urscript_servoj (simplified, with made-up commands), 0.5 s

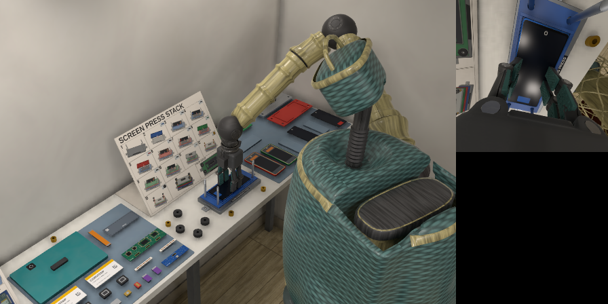R joints 118 17 51 118 104 53 159, 579 36 44, 0 0 -100, -95 -31 0, 48. Torso joints 643. Base. Camera -717 854 1306, 68 -43 -59, -52 -85 1
servoj([2.0671, 0.3006, 0.8931, 2.0670, 1.8161, 0.9223, 2.7733])
rq_move(145)
set_torso([0.643])
set_base([0.000, 0.000, 0.0000])

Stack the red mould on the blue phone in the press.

servoj([2.1484, 0.3646, 0.9575, 2.0744, 1.9229, 1.0129, 2.6951])
rq_move(133)
set_base([0.000, 0.000, 0.0003])
